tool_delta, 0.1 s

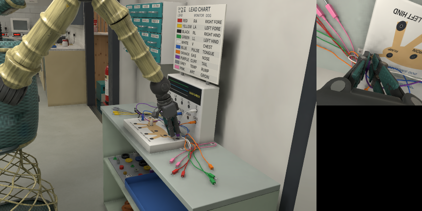R 91 485 1222, 31 94 15, -42 0 91, 11. Base. Camera 1328, 1 29 96, 100 -4 0

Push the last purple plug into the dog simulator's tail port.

R502501504500500500489 B500500500
